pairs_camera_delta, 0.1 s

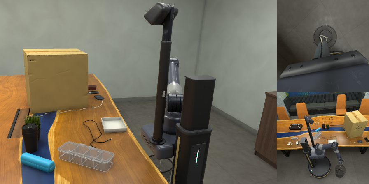R 208 272 1996, -4 83 56, 100 6 -1, 3. Camera 1491, 6 -95 -29

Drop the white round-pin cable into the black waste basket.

position x=-3 y=+41 z=+13 rotation rx=+0.2 ry=+0.0 rz=+0.0 grip=-3
